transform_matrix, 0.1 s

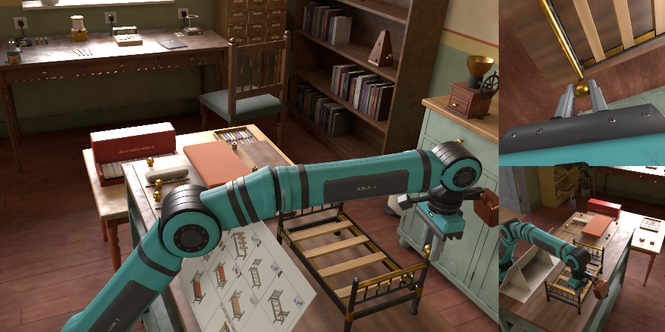R 847 -392 194, 0 0 -100, 35 93 0, 26. Base. Camera 13 -867 889, 49 72 -49, 83 -55 3
matrix: -0.935 0.355 0.004 0.847 0.355 0.935 0.004 -0.392 -0.002 0.005 -1.000 0.194; gripper: 0.026
base: 0.000 0.000 0.000

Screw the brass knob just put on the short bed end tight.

matrix: -0.626 0.780 0.004 0.848 0.780 0.626 0.002 -0.392 -0.001 0.005 -1.000 0.194; gripper: 0.000
